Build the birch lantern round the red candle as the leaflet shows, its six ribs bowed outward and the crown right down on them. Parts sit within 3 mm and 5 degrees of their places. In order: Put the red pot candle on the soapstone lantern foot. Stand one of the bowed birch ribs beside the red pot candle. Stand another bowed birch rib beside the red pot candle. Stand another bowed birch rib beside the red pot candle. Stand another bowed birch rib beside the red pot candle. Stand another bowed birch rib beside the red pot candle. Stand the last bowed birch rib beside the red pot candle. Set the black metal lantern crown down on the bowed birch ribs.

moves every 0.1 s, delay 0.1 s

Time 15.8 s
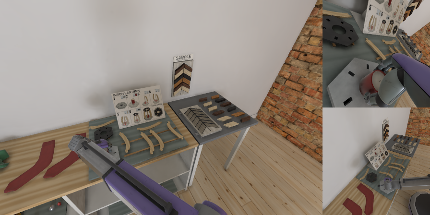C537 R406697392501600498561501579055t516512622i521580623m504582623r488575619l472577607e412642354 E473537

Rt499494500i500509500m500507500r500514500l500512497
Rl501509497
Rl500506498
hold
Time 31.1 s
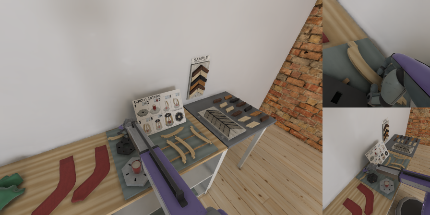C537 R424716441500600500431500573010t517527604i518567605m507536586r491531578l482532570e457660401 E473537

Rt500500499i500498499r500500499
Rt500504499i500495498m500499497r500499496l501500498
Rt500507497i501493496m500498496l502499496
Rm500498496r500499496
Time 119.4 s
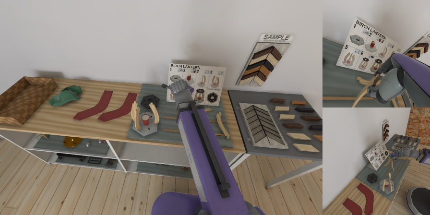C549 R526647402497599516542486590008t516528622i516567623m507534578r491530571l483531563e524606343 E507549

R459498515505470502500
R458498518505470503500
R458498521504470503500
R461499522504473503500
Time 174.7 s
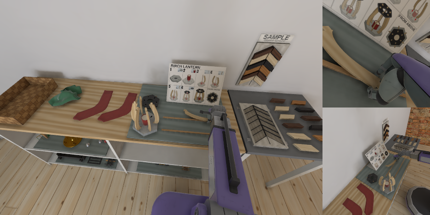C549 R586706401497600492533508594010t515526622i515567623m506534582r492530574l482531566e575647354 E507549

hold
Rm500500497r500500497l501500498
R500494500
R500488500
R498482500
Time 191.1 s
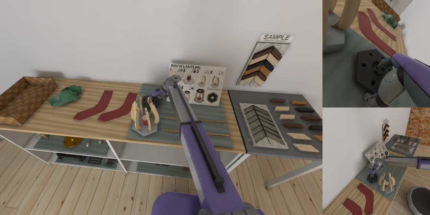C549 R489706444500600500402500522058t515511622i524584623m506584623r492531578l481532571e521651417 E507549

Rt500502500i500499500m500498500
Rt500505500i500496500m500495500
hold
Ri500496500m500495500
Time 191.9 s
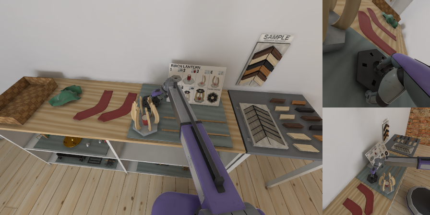C549 R489706445500600500402500522045t515517622i524577623m506577623r492531578l481532571e521651417 E507549

Rt500503500i500499500
Rt500505499i500496500m500496500l501500500
Rt501516496i499490499m500490498r500499496l501500497
Rt502527492i498484497m499485496l502499496
Rt502528491i498483497m499485495r500499496
Rt502530490i498481496m499483495r500499496l502500496
Rr500499496l502500496
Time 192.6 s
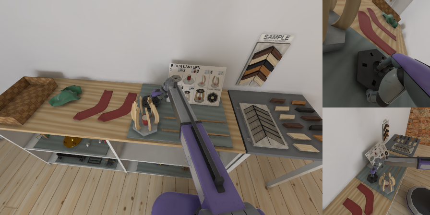C549 R489706444500600500402500522041t515519622i523575623m506575623r492530574l483531566e521651417 E507549

Ri499482497r500499496
Rt503526492i499484497m499486496r500499496l501499496
R500497499t502521494i500487498m500489497r500499496l500499496
R500491499r500499496
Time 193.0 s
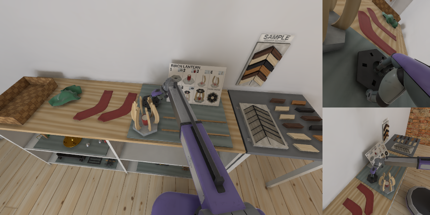C549 R489705444500600500402500522041t515519622i523575623m506575623r492529570l483530561e521651417 E507549

R501482499r500499496l500500498
R501472499500501501500t502523494m499488497r500500496l501501498
R501464498500503501500t503526492i498485497m499486496
R500460497500508500500t503529491i498483497m499484495r500500497
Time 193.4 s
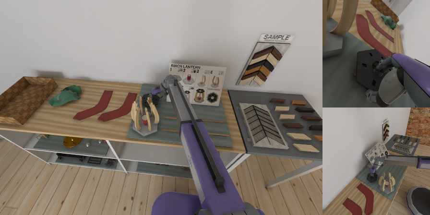C549 R492694447500600500403500525041t515519622i524574623m507575623r492529566l483531557e524640418 E507549

R499458495500514500500t503530490r500500497
R498455492500522501500
R498452489500529501500
R497451488500532500500
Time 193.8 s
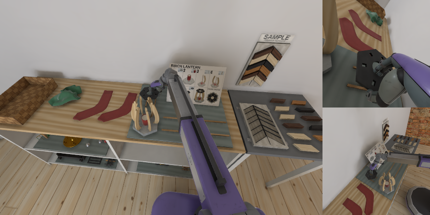C549 R492675444500600500415500553041t515519622i524575623m507575623r493528564l483531557e521624407 E507549

R497450488500533500500
R497451488501533500500
R497451488501534500500
R496452485501534500500
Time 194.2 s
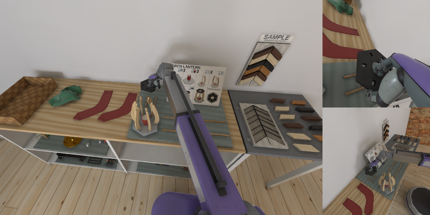C549 R487657437500600499450501587041t515519622i524575623m507575623r493528564l483531557e510608390 E507549

R494457481500533500500
R490468472500532500500
R486478462500531499500
R484489456501527499500
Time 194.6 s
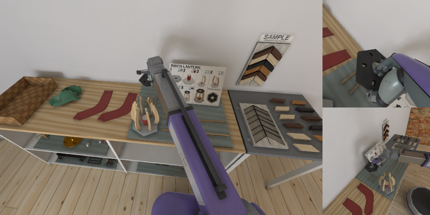C549 R482643425499600499496501600041t515519622i524575623m507575623r493528564l483531557e497597375 E507549

R483496454501524499500
R482499452500523499500
R482499452499523499500
R482499453499523499500t504530491i498482497m498483495
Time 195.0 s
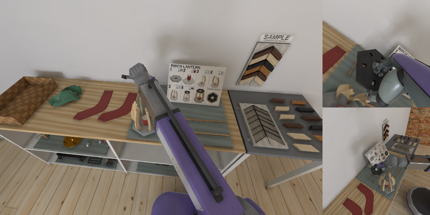C549 R475642406500600500532500595041t515519622i524575623m507575623r493528564l483531557e483596357 E507549

R483499454499522499500
R484501457500519499500
R487504463500514500500
R491505473499508500500
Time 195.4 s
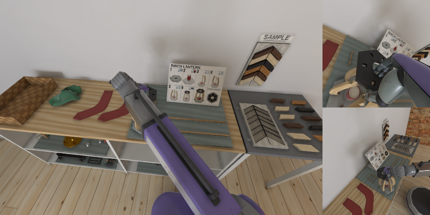C549 R468643388499600501557500582041t516519622i523574623m506574623r493528564l483531557e472597343 E507549

R496505483
R498503491
hold
hold
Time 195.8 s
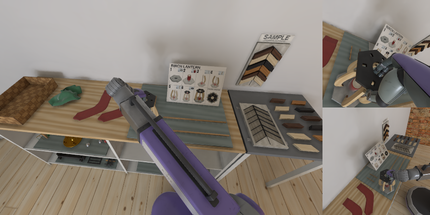C549 R467645384499600500559501581041t516519622i523574623m506574623r493528564l483531557e470599340 E507549

R501498500500500499500
hold
R501499499t502531490m500485495
R502501498501499499500
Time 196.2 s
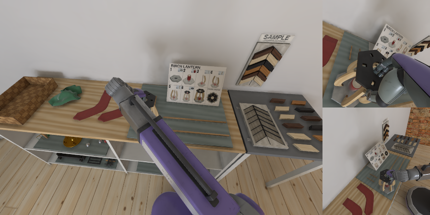C549 R467645384500600499559501581041t516519622i523574623m506574623r493528564l483531557e470599340 E507549

R502502498502498499500
R501503499502498498500
R501504499501498498500
R501504499
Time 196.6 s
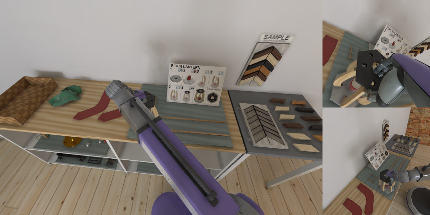C549 R467647384502600501556498583041t516519622i523574623m507574623r493528564l483531557e470601339 E507549

R501502499
R501501499501500500500
R501502499
R501502499
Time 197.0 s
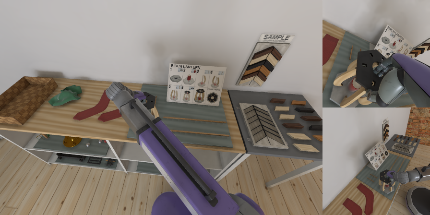C549 R467649384502600501556498583041t516519622i523574623m507574623r493528564l483531557e470603339 E507549

R501502500t501530490i499483497
R501503500
R502504499
R501503499
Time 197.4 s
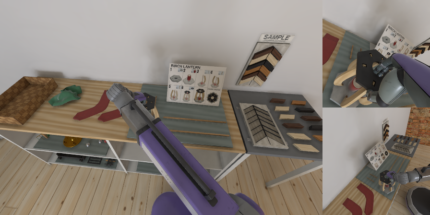C549 R467651384502600501556498583041t514519622i523574623m507574623r493528564l483531557e470605339 E507549

R501503499
R501503499
R501503499
R501502499
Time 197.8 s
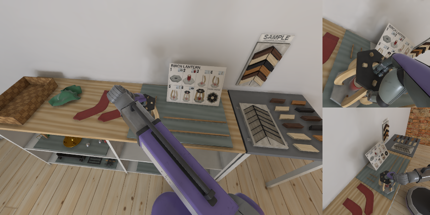C549 R467653384502600501556498583041t514519622i523574623m507574623r493528564l483531557e470606339 E507549

R501502499
R501498500t504530491m499484495
R501498500
hold
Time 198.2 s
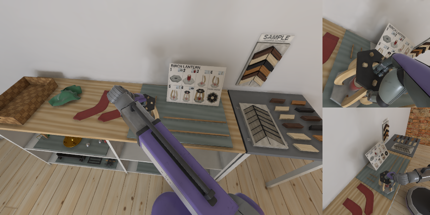C549 R467653384502600501556498583041t515519622i523574623m507574623r493528564l483531557e470606339 E507549

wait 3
R501500499t503528491i499485497m499486495
Rt501513497i500493499m499493498r500500499
Rt500499500i500501500m500501500r500500499l500500499
R501499500r499500500l499500500
Rt500499500r499500500l500500501
Ri500501500m500501500r500500501l500500501
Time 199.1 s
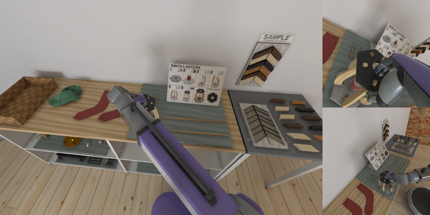C549 R467653384503600502556497583046t515516622i523576623m507577623r492528565l483531557e470606339 E507549

Rt500499500i500502500m500502500r501500500l501500500
Rt500496500i500506500m500506500r500500502l501500502
Rt500493500i500507500m500507500r500500505l500500506
Rt500496500m500505500r499502509l500499507
Rt500499500l499501508
R501495499r499501504l500501504
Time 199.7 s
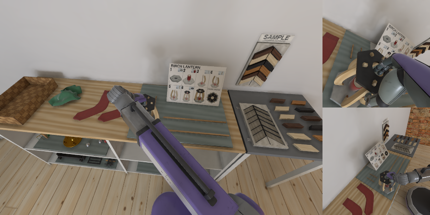C549 R467653384503600502556497583058t515510622i523583623m507583623r492529572l483530563e470606339 E507549

R501488499i500501500m500501500r499501503l500501503
R505481498r500501503l500501502
R510475496t500499500i500501500m500502500r500501503l500501502
R519473492t500497500i500503500m500503500l500501504
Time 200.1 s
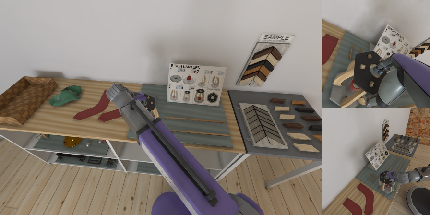C549 R468647383502600502556497583058t515511622i524584623m507584623r491531576l482532567e471600338 E507549

R529475488t500498500i500501500m500501500
R535476486t501496500i500504500m500504500
R536476485t501498500i500501500m500502500
R532478486t500495500i500505499m500505499
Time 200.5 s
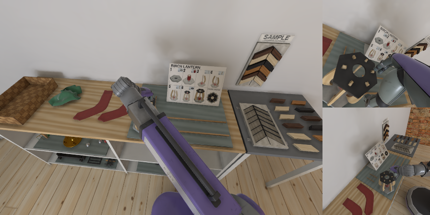C549 R480637378502600502556497583064t515508622i524587623m507587623r491531578l482532570e484592332 E507549

R530480487t500498500i500501500m500501500
R524484490t500496500i500504499m500504500
R515489494
R508494497
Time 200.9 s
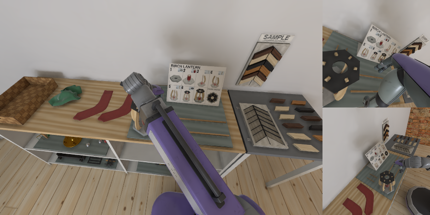C549 R491629374502600502556497583072t515504622i524591623m507591623r491531578l482532570e492587328 E507549

hold
hold
hold
hold
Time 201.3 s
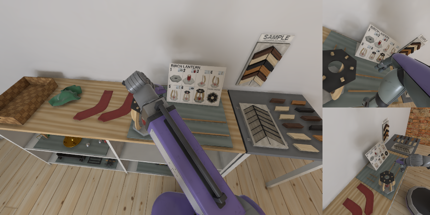C549 R492628373503600502556497583074t515503622i524592622m507592623r491531578l482532570e492587328 E507549

hold
hold
hold
hold
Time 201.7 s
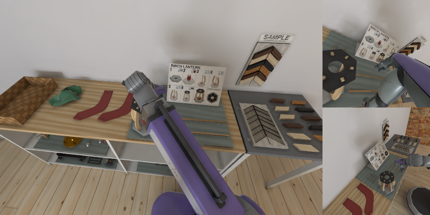C549 R492628373503600502556497583074t515503622i524592622m507592623r491531578l482532570e492587328 E507549

hold
hold
hold
hold
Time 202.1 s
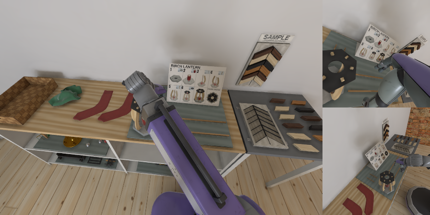C549 R492628373503600502556497583074t515503622i524592622m507592623r491531578l482532570e492587328 E507549

done
